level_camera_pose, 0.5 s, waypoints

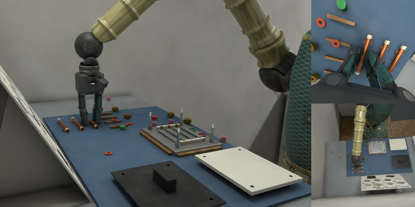R -200 314 1026, 1 100 0, -89 1 -46, 26. Base. Camera 342, 1 24 97, 100 -3 0
R450578507501600500411501454026 B500500500

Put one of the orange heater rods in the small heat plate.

R450578506501600500411501454005
